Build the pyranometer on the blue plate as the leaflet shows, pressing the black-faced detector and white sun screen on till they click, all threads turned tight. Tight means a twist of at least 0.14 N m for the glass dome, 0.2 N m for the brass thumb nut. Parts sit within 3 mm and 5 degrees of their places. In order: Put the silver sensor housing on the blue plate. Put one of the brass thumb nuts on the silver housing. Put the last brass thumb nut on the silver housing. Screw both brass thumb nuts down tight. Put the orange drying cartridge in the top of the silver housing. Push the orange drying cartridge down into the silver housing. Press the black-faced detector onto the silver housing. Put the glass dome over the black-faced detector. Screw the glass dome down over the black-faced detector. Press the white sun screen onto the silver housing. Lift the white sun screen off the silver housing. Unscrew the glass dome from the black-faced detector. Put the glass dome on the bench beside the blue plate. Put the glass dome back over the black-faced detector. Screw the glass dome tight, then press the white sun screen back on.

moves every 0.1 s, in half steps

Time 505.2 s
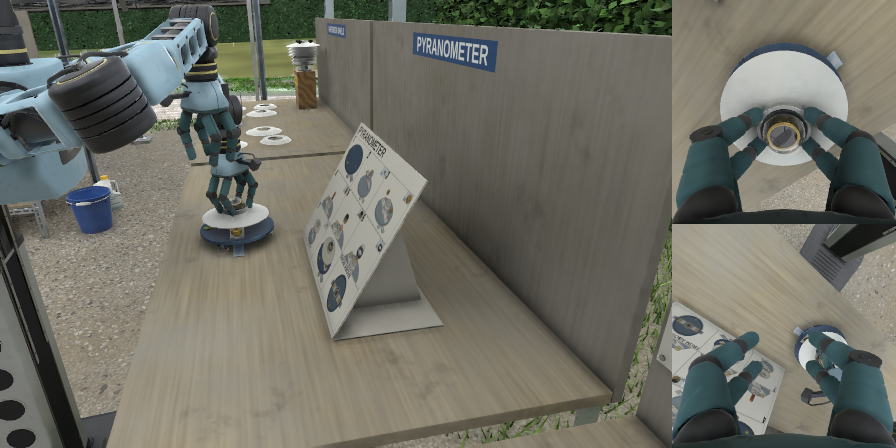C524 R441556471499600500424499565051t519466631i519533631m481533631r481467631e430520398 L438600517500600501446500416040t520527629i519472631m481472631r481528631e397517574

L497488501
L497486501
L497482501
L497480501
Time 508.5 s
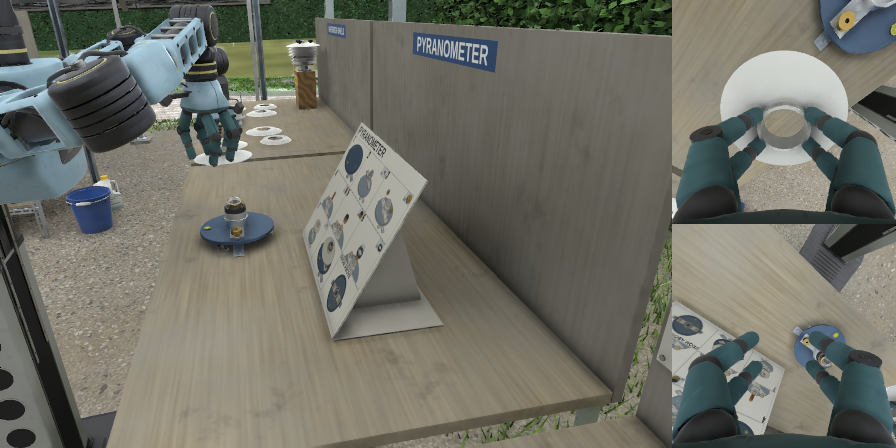C524 R441556472499600500424499565051t519466631i519533631m481533631r481467631e430520398 L422579570500600500446500416040t520528630i519472631m481472631r481528631e355515608

hold
hold
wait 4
R497508514500502500500
R496518536
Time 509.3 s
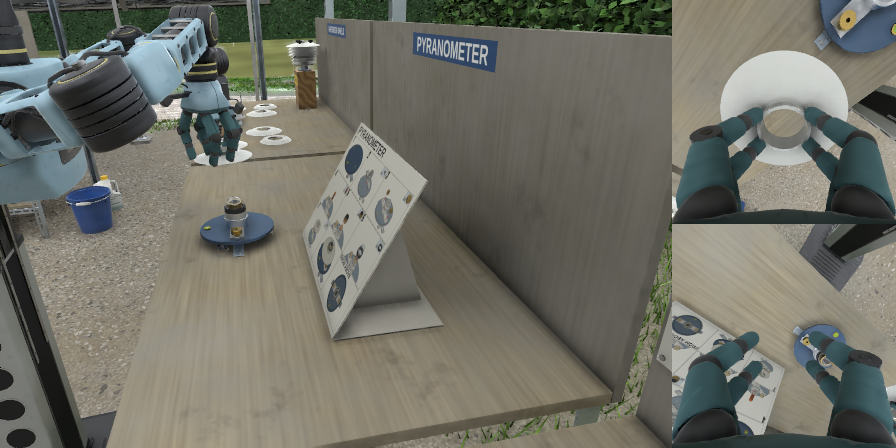C524 R441557473499600500425499566051t519466631i519533631m481533631r481467631e430520399 L422579570500600500446500416040t520528630i519472631m481472631r481528631e355515608

R493532565500506500500
R491540591500510500500
R490544615500514500500 L498500499
R490544631501518498500e532496622
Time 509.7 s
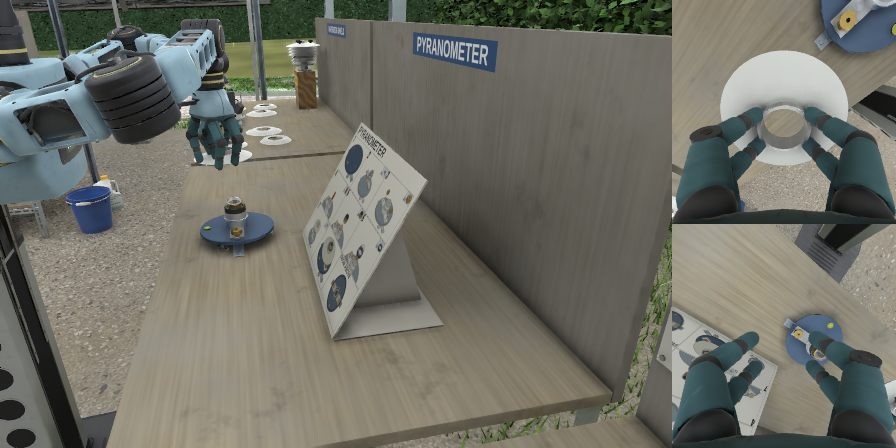C524 R440563487498600499428499570051t519466631i519533631m481533631r481467631e435521409 L422579570500600500446500416040t520528630i519472631m481472631r481528631e356515608

R490542640501520498500
R488540639501520498500
R488544625501518498500
R489552606503516499500
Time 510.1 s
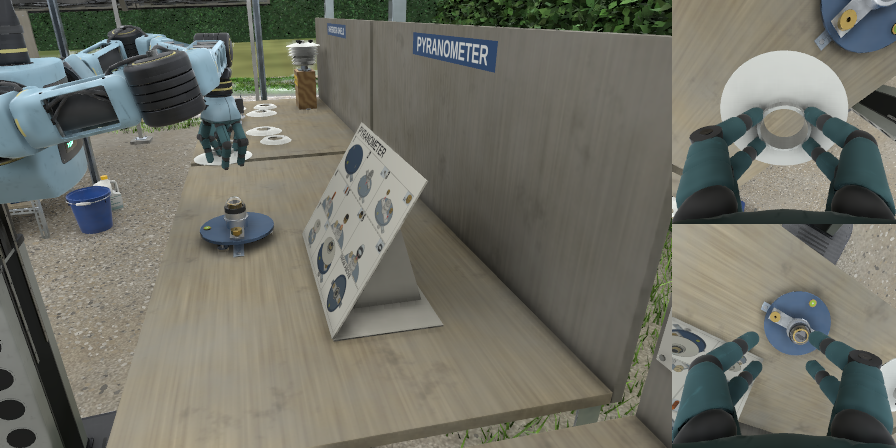C524 R439569508499600498436500577051t519466631i519534631m481533631r481467631e438521430 L422580570500600500446500416040t520528630i519472631m481472631r481528631e356515608

R491570578503514499500
R494584553503512499500
R496584527
R498570513
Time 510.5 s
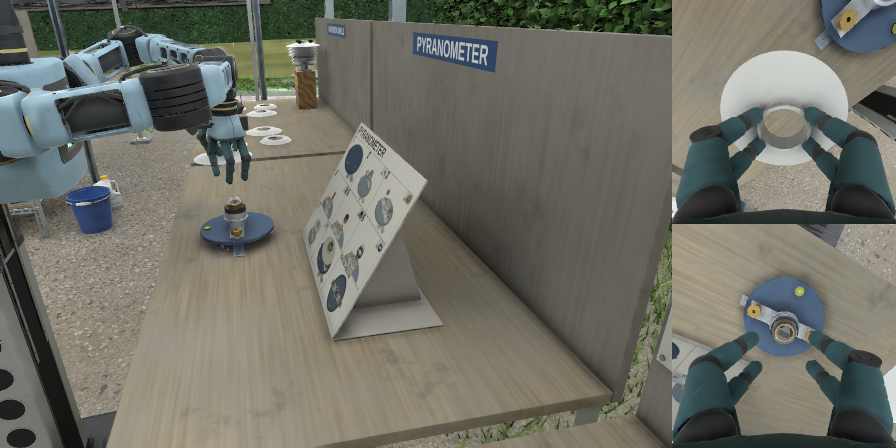C524 R438581516499600499440500580051t519466631i519534631m481533631r481467631e439525440 L422580570500600500446500416040t520528630i519472631m481472631r481528631e356515608

R498546504
R498524499
hold
R497502496
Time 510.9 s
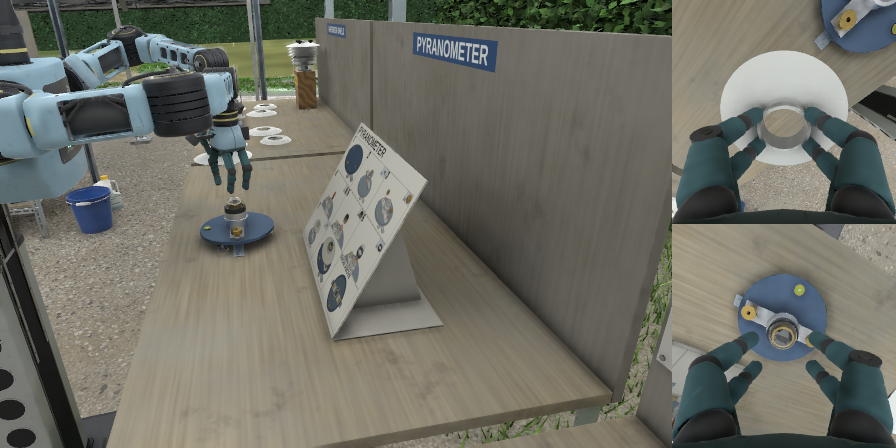C524 R438586517499600499440500580051t519466631i519534631m481533631r481467631e439528440 L422580570500600500446500416040t520528630i519472631m481472631r481528631e356515608

hold
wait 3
R498498495
hold
hold
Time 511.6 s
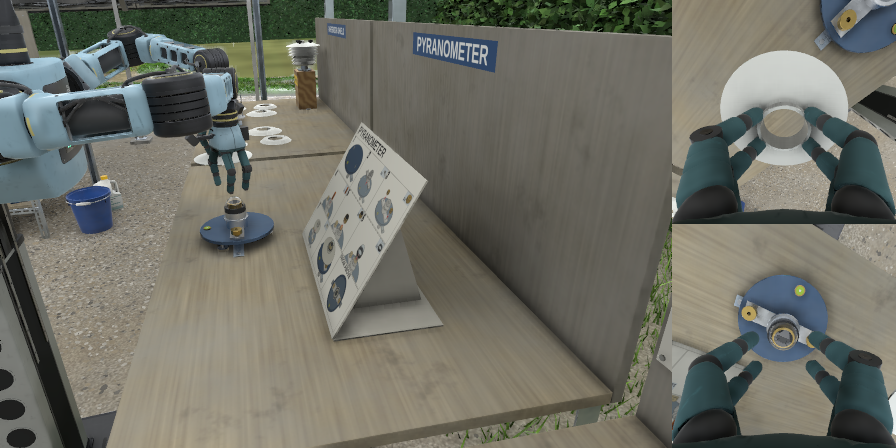C524 R438586516499600500440500580051t519466631i519534631m481533631r481467631e439528440 L422580570500600500446500416040t520528630i519472631m481472631r481528631e356515608

R500498496
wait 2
R499514497
R499532497
R499554497
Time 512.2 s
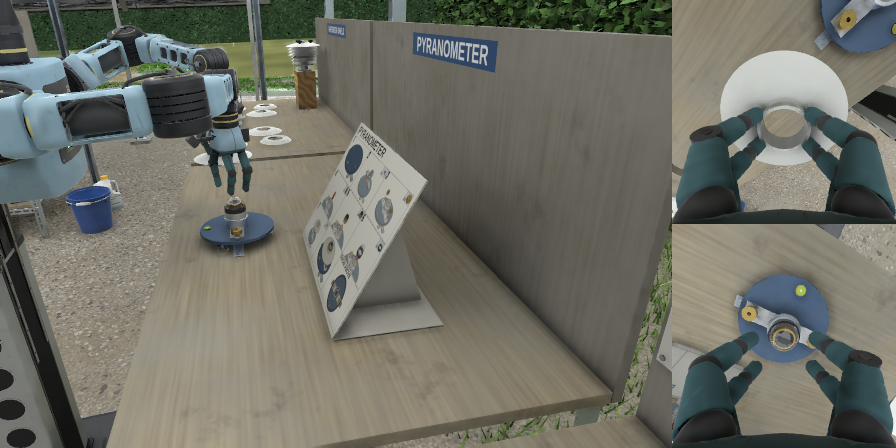C524 R438587516499600499440500580051t519466631i519534631m481533631r481467631e439529440 L422580570500600500446500416040t520528630i519472631m481472631r481528631e356515608

R499566497
R497564496
R497554496
R497534496
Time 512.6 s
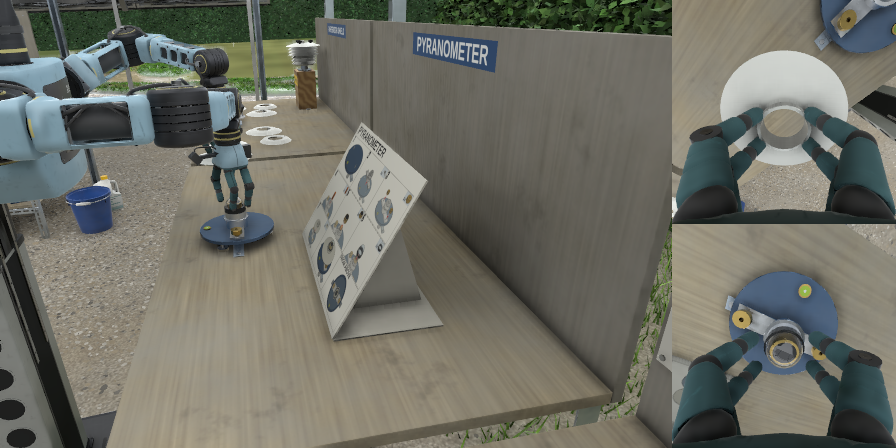C524 R438597516499600499440500580051t519466631i519534631m481533631r481467631e439533440 L422580570500600500446500416040t520528630i519472631m481472631r481528631e356515608

hold
hold
hold
hold
Rt500506500i500494500m500494500r500506500 Li499538483m499538482r499461482
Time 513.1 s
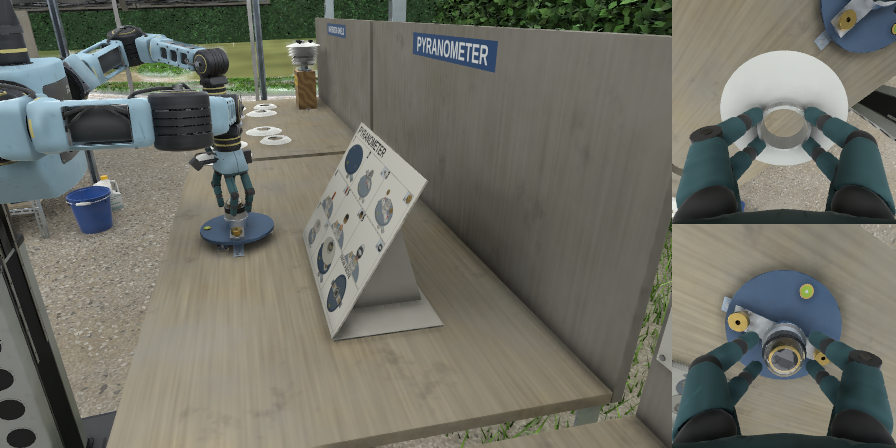C524 R438599516499600499440500580051t519466631i519534631m481533631r481467631e439534440 L422580570500600500446500416040t520528630i519472631m481472631r481528631e356515608

Rt500502500i500497500m500497500r500503500
Rt500509498i500486497m500486497r500514497
Rt500506500i500495500m500494500r500505500
Ri500495500m500495500r500504500
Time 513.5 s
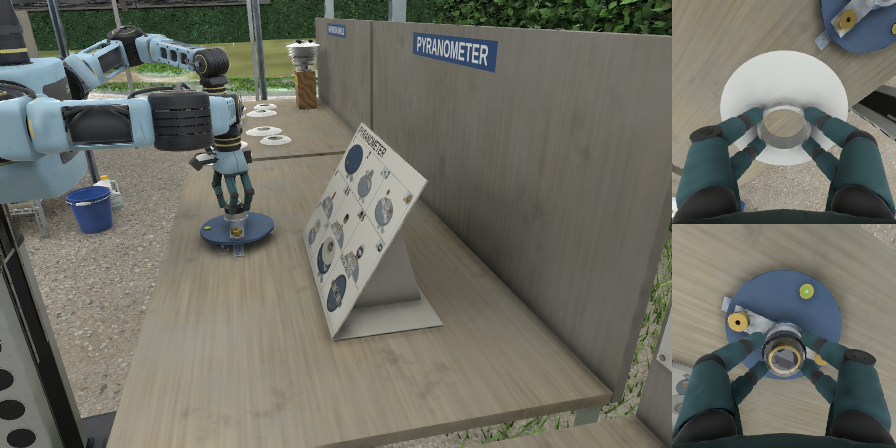C524 R438599516499600500440500580035t519474630i519525630m481526631r481474630e439534440 L422580570500600500446500416040t520528630i519472631m481472631r481528631e356515608

Rt500504501i500502501m500502501r500498501
Rt500506499i500491498m500490498r500510498
Rt500513495i500478493m500477492r500522493
Rt500513495i500476492m500475491r500523492
Ri500478492
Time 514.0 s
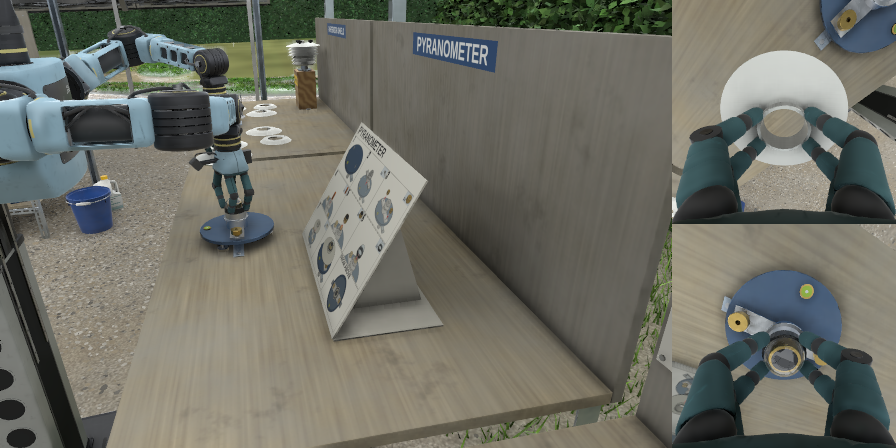C524 R438599516499600500440500580029t519478630i519523631m481524631r481476631e439534440 L422580570500600500446500416040t520528630i519472631m481472631r481528631e356515608

hold
R499500497500498500500
R499500497500486500500
R499500497500448500500
R499498497503404499500t499512496i500478491m500476491r500524491
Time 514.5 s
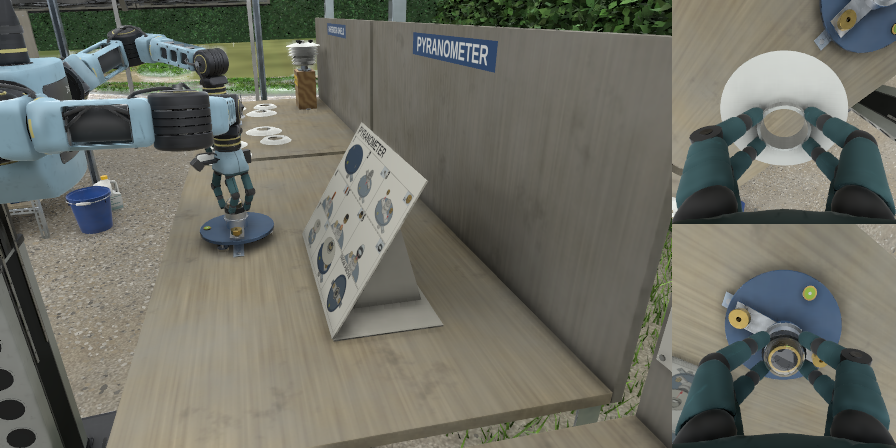C524 R438599516499600499431500572029t519478630i519523631m481524631r481476631e439534440 L422580570500600500446500416040t520528630i519472631m481472631r481528631e356515608

R499498497503370499500t499514494i500475489m500473489r500527489
R499498497502354501500t499516493i500472487m500471487r500530487
R499498497502348501500t499515495i500474489m500472489r500528489
R498498499502344501500t499512496i500479492m500476491r500523491
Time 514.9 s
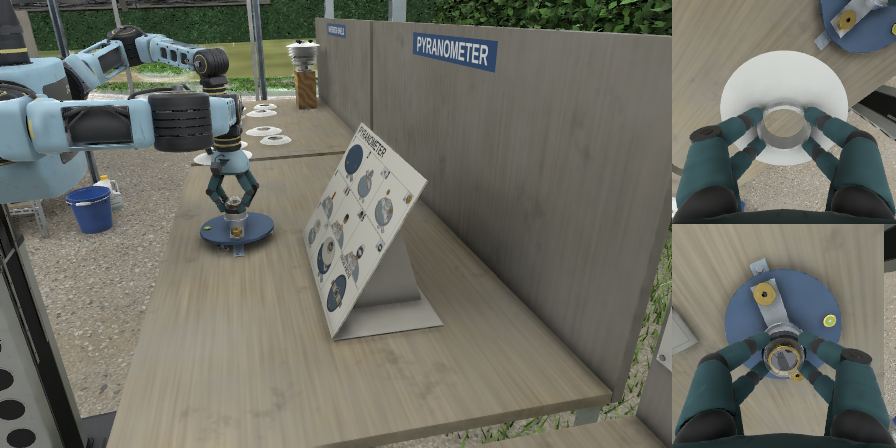C524 R439599516499600500400499505028t519478630i519522630m481524631r481476631e439534440 L422580570500600500446500416040t520528630i519472631m481472631r481528631e356515608

R498498499502344501500t499514495i500476490m500473489r500527489
R496498498502344501500t500516494i500473488m500470487r500530487
R496498498503344499500t500517494i500471487m500469486r500531486
R496498498503344499500
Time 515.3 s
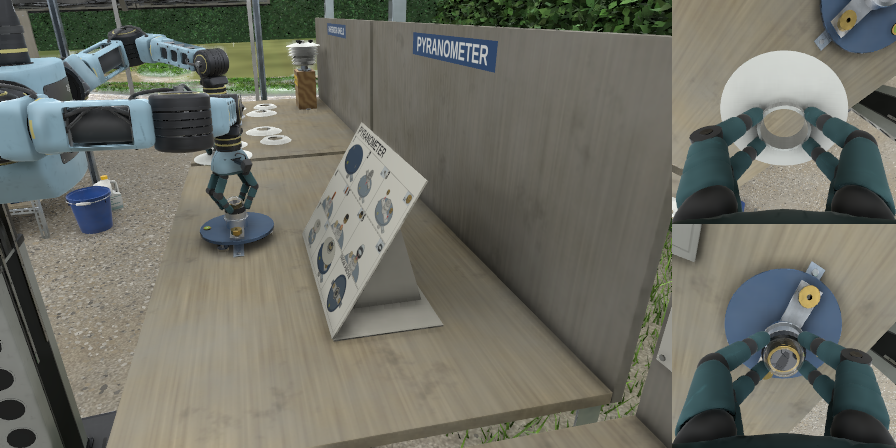C524 R439599516499600500429499429028t520478630i519522630m481523631r481476631e439535440 L422580570500600500446500416040t520528630i519472631m481472631r481528631e356515608

R496498498502344501500t499517494
R496498498502346501500
R496498498502346501500
R496498498502346501500
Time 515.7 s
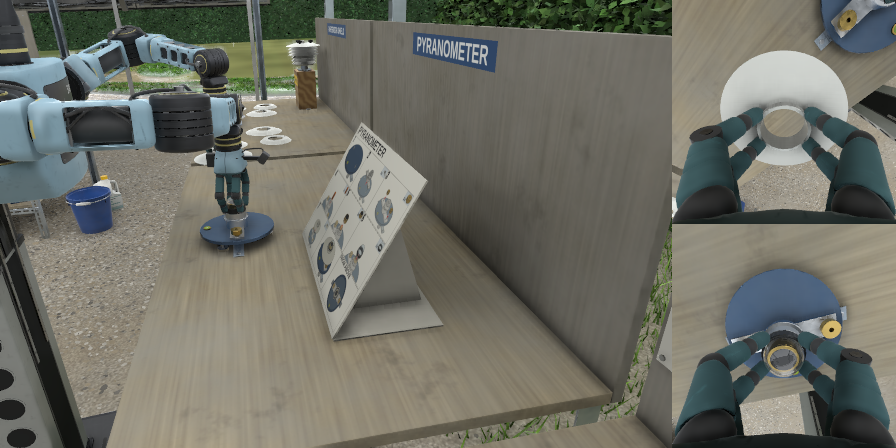C524 R439599516499600499504499400028t519478630i519522630m481523631r481476631e439535441 L422580570500600500446500416040t520528630i519472631m481472631r481528631e355515608

R495498496502344501500
R495498496502344501500
R495498496502344501500
R495498496504344502500
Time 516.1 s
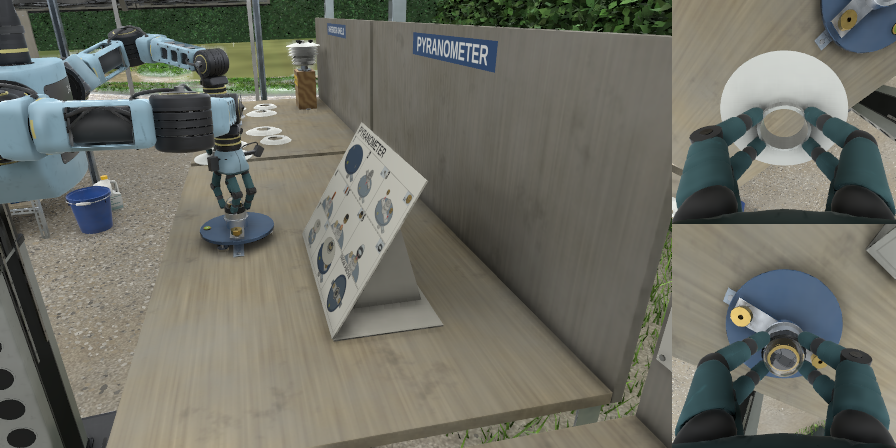C524 R439599517500600499576500435028t519478630i519522630m481523631r481476631e439535441 L422580570500600500446500416040t520528630i519472631m481472631r481528631e355515608

R495498496504344502500e501492498 Li499538483m499538483r499461483
R495498496502344501500 Li499538483m499538483r499461483
R495498496502346501500 Li499538483m499538482r499461482
R496498494502346501500 Li499538483m499538482r499461482
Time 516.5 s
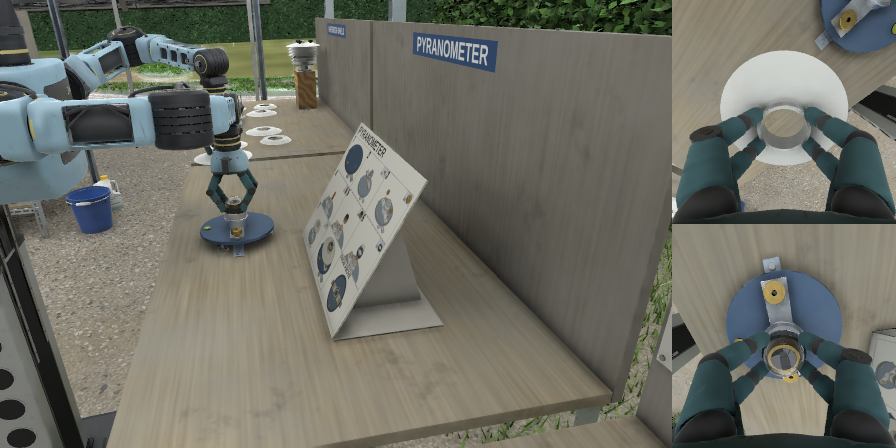C524 R439599517500600500599500513028t519478630i519522630m481523631r481476631e439534440 L422580570500600500446500416040t520528630i519472631m481472631r481528631e355515608

R496498494501346503500 Li499538483m499538482r499461482
R498498495501344503500 Li499538483m499538482r499461482
R498498495500344500500 Li499538483m499538482r499461482
R498498495502352501500 Li499538483m499538482r499461482
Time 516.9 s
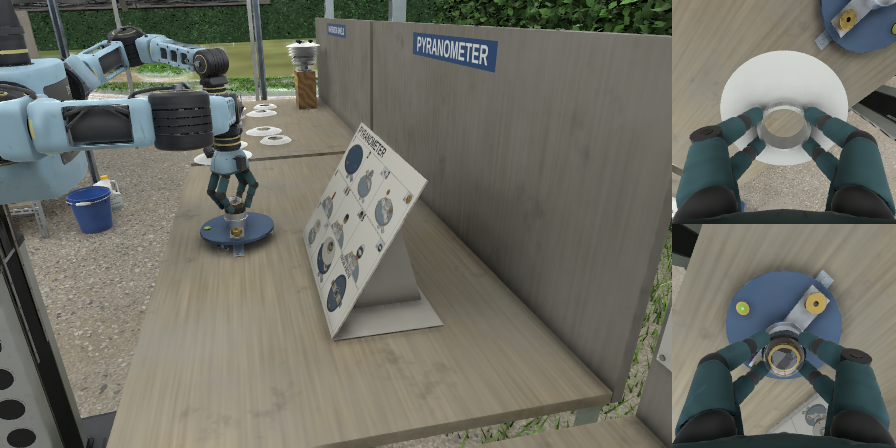C524 R438599517500600500558500582028t519478630i519522630m481523631r481476631e439534440 L422580570500600500446500416040t520528630i519472631m481472631r481528631e355515608

R498498495500390500500 Li499538483m499538482r499461482
Li499538483m499538482r499461482
Li499538483m499538483r499461483
Li499538483m499538483r499461483
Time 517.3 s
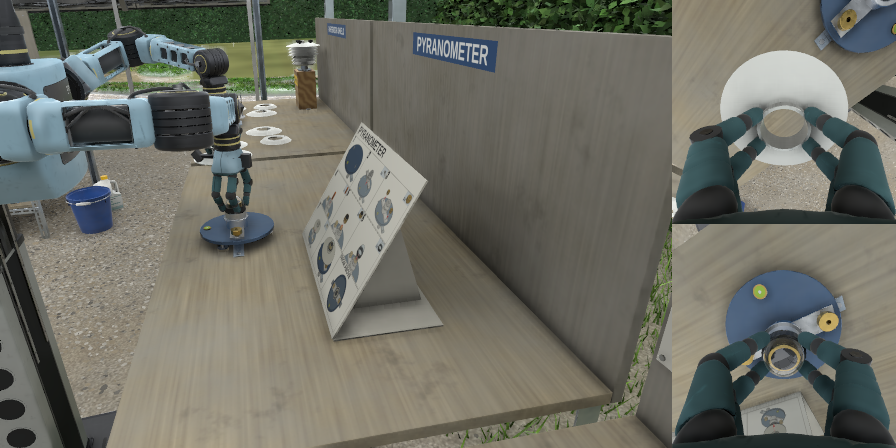C524 R438599517500600500524500597028t519478630i519522630m481523631r481476631e439534440 L422580570500600500446500416040t520528630i519472631m481472631r481528631e355515608

Li499538483m499538482r499461482
Li499538483m499538482r499461482
Rt499512496i501478491m501477491r501524491 Li499538483m499538482r499461482
R498498495500504500500t500504499i500492498m500492498r500509498 Li499538483m499538483r499461483
R498498495500516500500t500499500i500501500m500501500r500499500 Li499538483m499538482r499461483
R500500496500556500500t500497500i500503500m500503500r500497500 Li499538483m499538482r499461482
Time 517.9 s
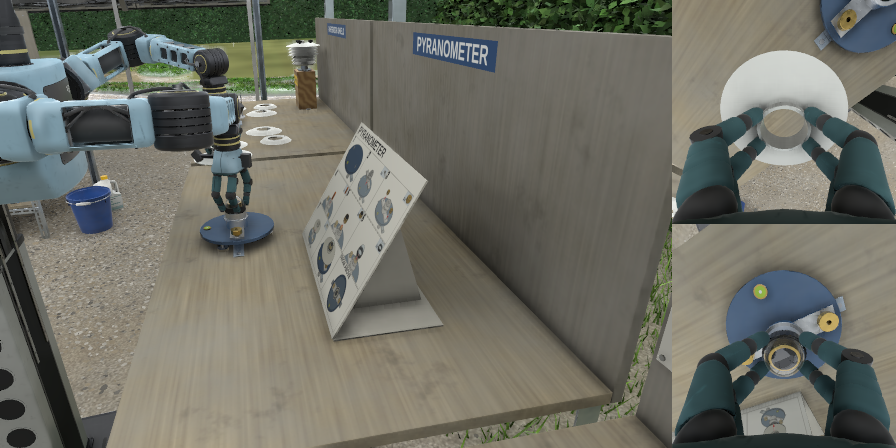C524 R438599516500600500525500597031t519477630i519524631m481525631r481475631e439534440 L422580570500600500446500416040t520528630i519472631m481472631r481528631e356515607

R499500497500600500500t500495500i500504500m500504500r500495500 Li499538483m499538482r499461482
R499500497498634499500 Li499538483m499538482r499461483
R499498497498650499500r500498500 Li499538483m499538482r499461483
R499498497498656499500 Li499538483m499538482r499461482
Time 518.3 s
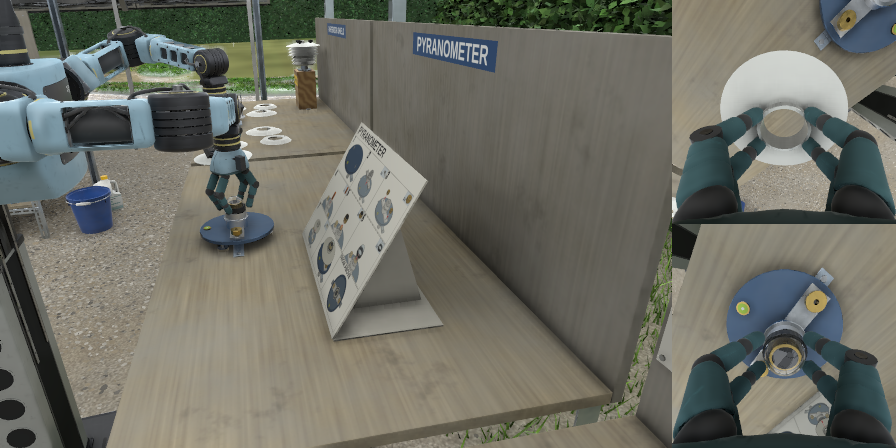C524 R438599516500600499575501566039t519473630i519528631m481529631r481471631e439534440 L422580570500600500446500416040t520528630i519472631m481472631r481528631e356515608

R499498497500658500500i500501500 Li499538483m499538482r499461482
R497500496500660500500 Li499538483m499538482r499461483
R497500496500660500500t500498501i500502500m500501500r500499500e501494498 Li499538483m499538482r499462483
R498498499498660499500t499498501 Li499538483m499538482r499461482
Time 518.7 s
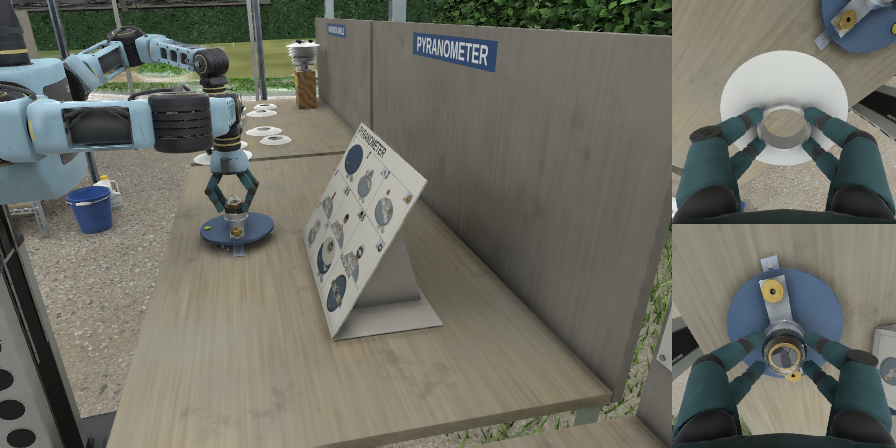C524 R438599516499600500599501488041t519472630i519529631m481529631r481471631e439535440 L422580570500600500446500416040t520528630i519472631m481472631r481528631e355516608

R498498499498660499500t499498501 Li499538483m499538482r499461482
R499498497498660499500 Li498538483m499538482r499461483
R499500497498660499500t500499500 Li498538483m498538482r498462483
R499500497498660499500 Li498538483m498538482r498461482
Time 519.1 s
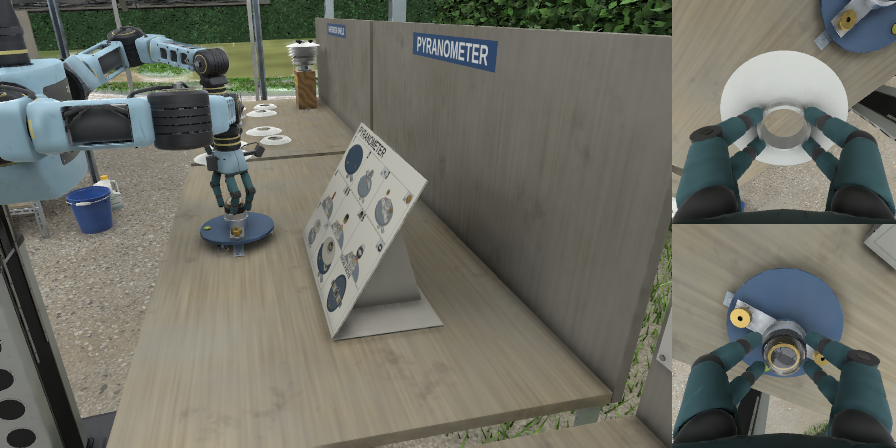C524 R438599516499600500556500417044t519470631i519530631m481530631r481470631e439534440 L422580570500600500446500416040t520528630i519472631m481472631r481528631e355516608

R499500497498660499500 Li498538483m498538482r498461482
R499498497498660499500 Li498538483m498538482r498461482
R499498497498660499500 Li498538483m498538482r498462483
R497498496498660499500 Li498538483m498538482r498462483
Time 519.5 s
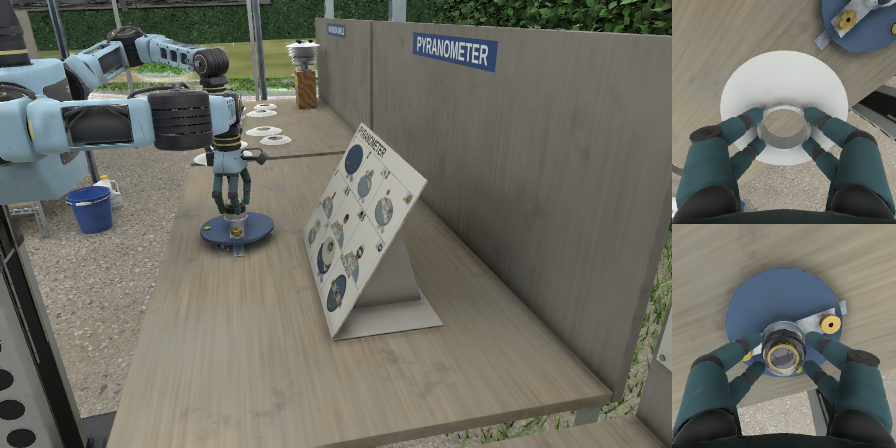C524 R439599516499600500474500403044t519469631i519530631m481530631r481470631e439534440 L422580570500600500446500416040t520528630i519472631m481472631r481528631e355516608

R497500496498660499500 Li498538483m498538482r498461482
R497500496498660499500 Li498538483m498538482r498461482
R499500497498660499500 Li498538483m498538482r498461482
R499498497498660499500 Li498538483m498538482r498462483
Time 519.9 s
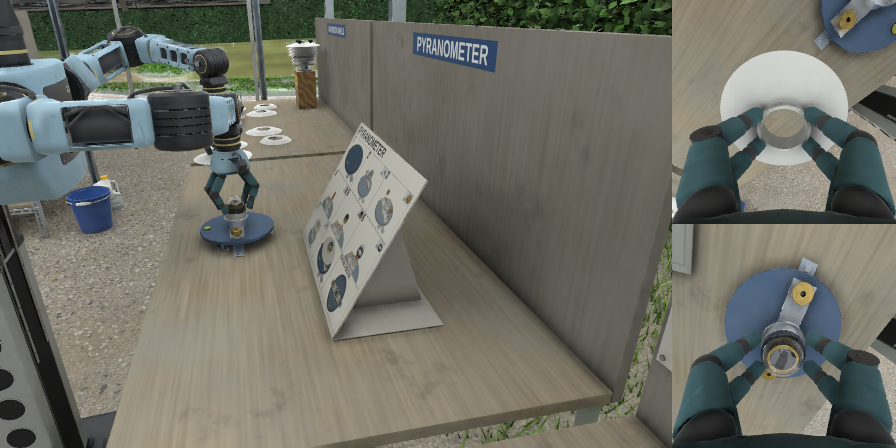C524 R438599516499600500410499456044t519469631i519530631m481530631r481470631e439534440 L422580570500600500446500416040t520528630i519472631m481472631r481528631e355516608

R499498497498660499500 Li498538483m498538482r498462483
R499498497498660499500 Li498538483m498538482r498461482
R497500496500660500500 Li498538483m498538482r498461482
R496500498500660500500 Li498538483m498538482r498462482
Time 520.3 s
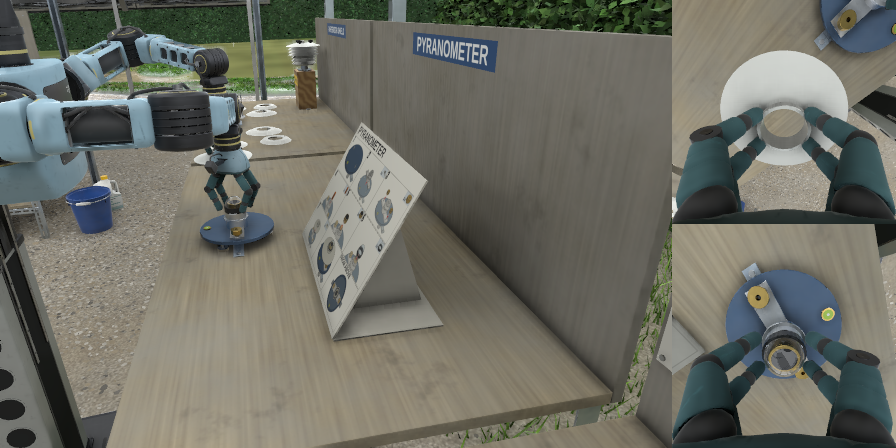C524 R439599516500600500408500539044t519469631i519530631m481530631r481470631e439534440 L422580570500600500446500416040t520528630i519472631m481472631r481528631e355516608

R496500498500652500500 Li498538483m498538482r498462482
R499498497500614500500 Li498538483m498538482r498462483
R499498497 Li498538483m498538482r498462483
Li498538483m498538482r498461482
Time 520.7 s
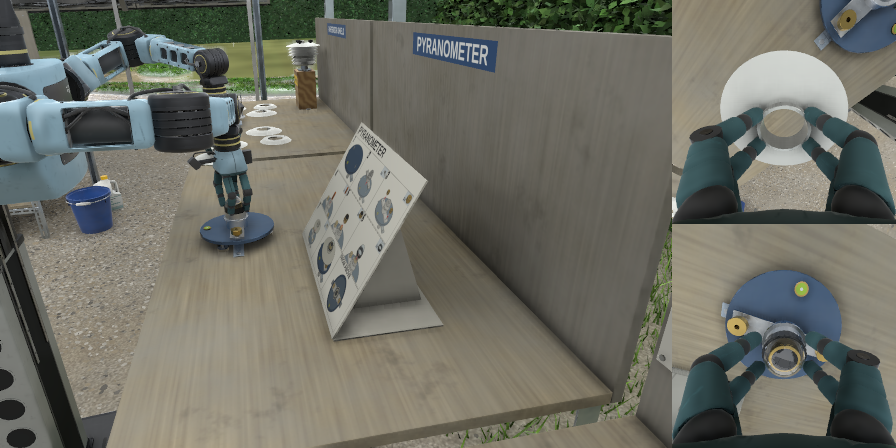C524 R438599516499600500452500588044t519469631i519530631m481530631r481470631e439535440 L422580570500600500446500416040t520528630i519472631m481472631r481528631e355516608

R499498497500510500500 Li498538483m498538482r498461482
Li498538483m498538482r498462482
Li498538483m498538482r498462482
Li498538483m498538482r498462482
